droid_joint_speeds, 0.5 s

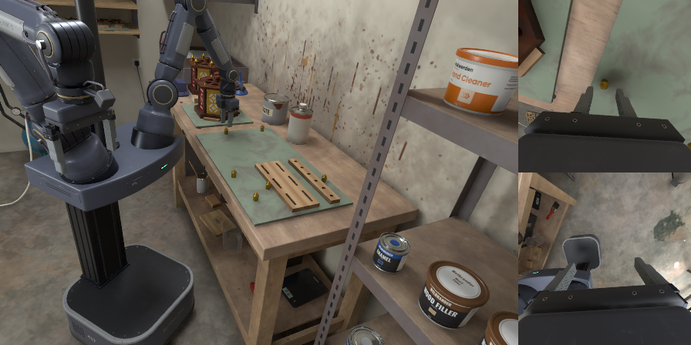R joints 9 -7 3 102 -20 83 -4, 330 -330 1187, 0 0 -100, 0 -100 0, 110. L joints 42 6 -27 123 -8 33 7, 169 490 950, 0 0 -100, 93 -35 0, 42. Torso joints 578. Base. Camera 897 -729 1546, -35 79 -51, 89 45 10

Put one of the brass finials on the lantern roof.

[0.00, 0.00, 0.00, 0.00, 0.00, 0.00, 0.00, 0.00, 0.11, 0.21, 0.04, 0.01, 0.17, -0.22, -0.16, 0.62, 0.000, 0.000, 0.000, 0.000]
